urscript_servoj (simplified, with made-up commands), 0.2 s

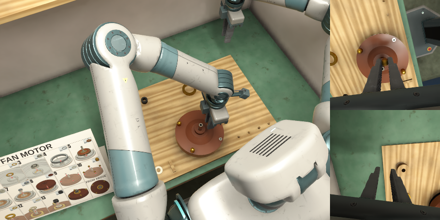R joints 98 44 -102 84 -84 84 -38, 680 -330 177, 0 0 -100, -98 22 0, 27. L joints 118 -5 -115 121 104 -54 15, 368 -89 159, 0 1 -100, -98 18 0, 16. Torso joints 760. Base. Camera 21 214 1128, 42 -16 -89, -41 -91 -3
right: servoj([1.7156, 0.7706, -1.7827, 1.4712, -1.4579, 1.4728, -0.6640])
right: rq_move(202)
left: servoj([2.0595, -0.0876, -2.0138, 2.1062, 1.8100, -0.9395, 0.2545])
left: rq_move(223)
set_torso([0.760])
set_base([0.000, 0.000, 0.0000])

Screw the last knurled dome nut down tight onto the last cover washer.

left: servoj([2.0617, -0.2103, -2.0171, 2.1102, 1.7688, -0.8779, 0.5905])
left: rq_move(254)
set_base([0.000, 0.000, 0.0002])
